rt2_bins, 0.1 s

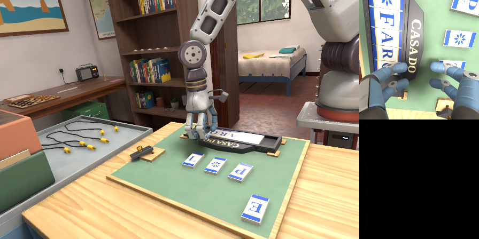R 647 -348 56, 0 7 -100, 99 15 1, 41, tips 18 -29 131, 18 28 130, -18 28 130, -18 -29 131. Base. Camera 1200 -4 369, -73 -58 -36, -58 81 -12

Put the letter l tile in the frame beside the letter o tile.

0 136 129 128 127 130 88 171 128 128 128 128 128 128 128 128 128 128 128 128 128 128 128
